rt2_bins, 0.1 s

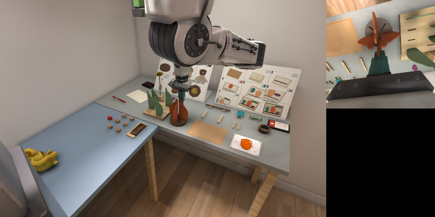R 687 281 933, 0 0 -100, -21 98 0, 2. Base. Camera 10 -271 1452, 58 60 -55, 71 -71 -4

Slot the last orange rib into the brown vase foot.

0 128 128 127 128 128 128 255 128 128 128
